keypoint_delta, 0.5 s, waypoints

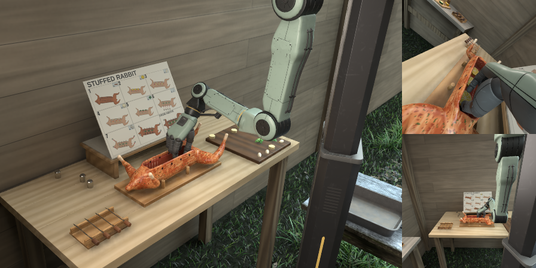R -45 771 1377, -3 100 2, -66 -1 -75, 14, tips 19 33 148, 20 80 150, 8 53 89, -13 48 80. Base. Camera 839, 2 44 90, 100 -4 0

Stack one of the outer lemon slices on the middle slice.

R500501500496501497503501504t500503501i500496501m500500500r500500500 B500500500
